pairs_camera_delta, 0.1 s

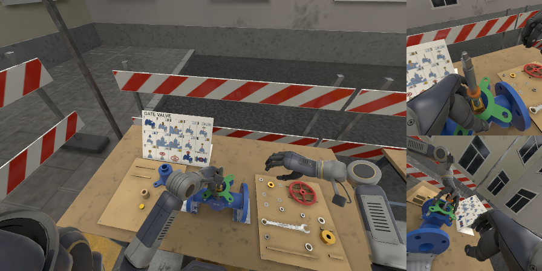R 270 141 592, -38 46 80, -75 -66 2, 40, tips 15 19 125, 21 74 126, 4 75 125, -12 75 122, -27 77 109. L 62 205 639, 46 69 56, -16 68 -71, 61, tips 16 5 124, 15 -98 125, 6 -44 68, -10 -41 61, -22 -40 55. Base. Camera 1515, 0 -71 -70

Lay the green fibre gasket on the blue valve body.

R: position x=+0 y=+0 z=+0 grip=-1 thumb thumb_x=+0 thumb_y=+0 thumb_z=+0 index index_x=+0 index_y=+0 index_z=+0 middle middle_x=+0 middle_y=+0 middle_z=+0 ring ring_x=+0 ring_y=+0 ring_z=+0 little little_x=+0 little_y=+0 little_z=+0 | L: position x=+0 y=+3 z=+3 rotation rx=+1.3 ry=-0.4 rz=+0.9 grip=-14 thumb thumb_x=+0 thumb_y=-7 thumb_z=+1 index index_x=+0 index_y=+6 index_z=+1 middle middle_x=+0 middle_y=+0 middle_z=+0 ring ring_x=+0 ring_y=+0 ring_z=+0 little little_x=+0 little_y=+0 little_z=+0 | base forward=+0 left=+0 turn_left=+0.0
